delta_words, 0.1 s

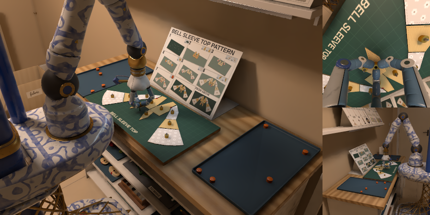R -89 648 1000, 1 100 0, 52 0 85, 9, tips 0 -13 132, 11 6 132, -11 6 131. Base. Camera 693, 0 55 83, 100 0 0

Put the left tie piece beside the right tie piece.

R down 5 close 9t500505497i493494495m507496495 B500500500
